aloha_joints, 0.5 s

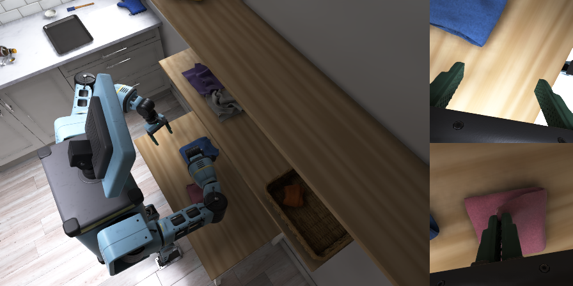R joints 80 7 -100 86 69 -93 82, 395 -33 871, 3 -28 -96, 1 -96 28, 4. L joints 74 76 -87 129 83 -57 -25, 325 263 954, 10 -39 -92, -97 -26 0, 90. Torso joints 517. Base. Camera 158 -553 2236, 26 43 -87, 85 -53 -1
[1.286, 1.329, -1.510, 2.244, 1.449, -0.988, -0.435, 0.82, 1.391, 0.126, -1.752, 1.501, 1.201, -1.621, 1.435, 0.03, 0.517, 0.000, 0.000, 0.000]

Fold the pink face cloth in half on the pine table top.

[1.286, 1.329, -1.510, 2.244, 1.449, -0.988, -0.434, 0.82, 1.395, 0.066, -1.748, 1.441, 1.213, -1.654, 1.430, 0.03, 0.517, 0.000, 0.000, 0.000]
